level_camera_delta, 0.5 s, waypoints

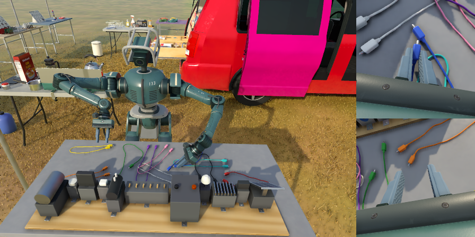R -413 751 971, -1 77 -64, -100 0 2, 42. L 22 864 908, -68 73 -12, -17 0 99, 12. Base. Camera 894, 1 52 85, 100 -2 0

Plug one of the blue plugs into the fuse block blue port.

R500500501 L511300500491449523488 B500500500
